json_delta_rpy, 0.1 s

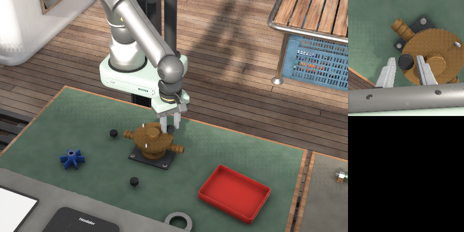R 441 355 118, 0 0 -100, 76 -65 0, 35. Camera 1408 740 1081, -70 -27 -66, -37 93 1

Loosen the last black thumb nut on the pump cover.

{"arm": {"grip": 0.36}}
